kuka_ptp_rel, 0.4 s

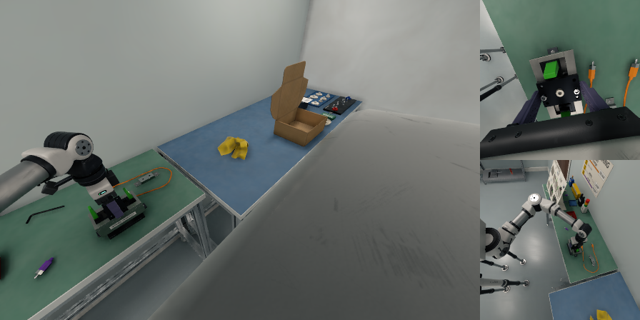R joints -43 102 88 100 78 90 -144, 744 -68 76, 0 0 -100, 100 -5 0, 74. Torso joints 587. Base. Camera 226 -65 539, 50 -59 -64, -76 -65 0

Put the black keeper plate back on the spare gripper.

PTP_REL {A1 0.01, A2 -0.06, A3 0.16, A4 0.06, A5 0.17, A6 -0.16, A7 -0.03}
GRIP(87.7)
